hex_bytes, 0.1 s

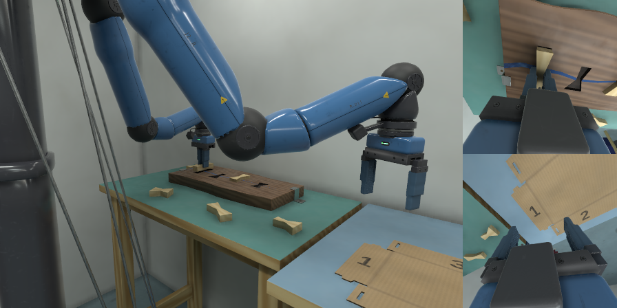R 322 193 595, 0 100 0, 43 0 -90, 94. L -116 282 1262, 0 100 0, 75 0 -66, 16. Base. Camera 352, 0 18 98, 100 -1 0

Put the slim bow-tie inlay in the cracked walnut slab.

800800800800800800000801800821800800800FFF800800800
